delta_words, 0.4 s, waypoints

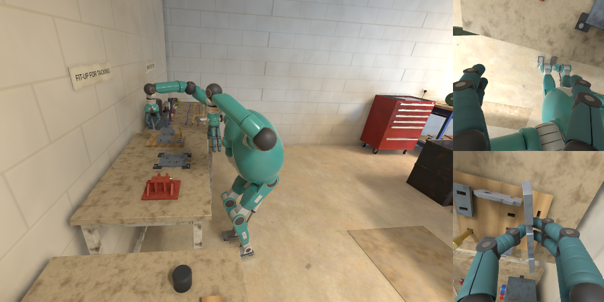R -471 476 1360, -1 100 -1, -92 -1 -38, 1, tips 0 -9 144, 12 9 146, -12 9 146. L -45 396 922, 0 100 0, -31 0 95, 126, tips 0 75 145, 12 -74 147, -12 -74 147. Base. Camera 619, 2 43 90, 100 -5 0

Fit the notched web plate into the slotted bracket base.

R right 64 up 2 near 79 tipnear 1 ccw 26 close 1t500529481i500476487m500475487 L up 1 tipaway 0 B500500500
